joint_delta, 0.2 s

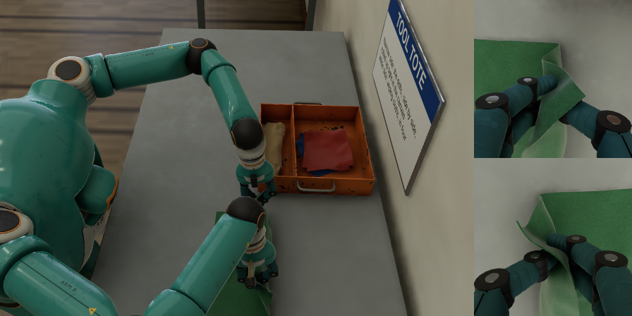R joints 94 59 -67 101 83 -87 -117, 529 -162 98, 14 0 -99, -99 0 -14, 0, tips 0 -1 144, 12 2 147, -12 1 146. L joints 104 46 -77 94 -95 83 71, 533 64 97, 15 -1 -99, 99 -1 15, 0, tips 0 1 144, 12 -4 147, -12 -4 148. Torso joints 440. Base. Camera 500 -693 1022, -2 70 -71, 100 3 0

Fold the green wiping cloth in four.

R485524501571471513552500t500528480i500474485m500477486 L492516493564465488546501t500472481i500525484m500526484
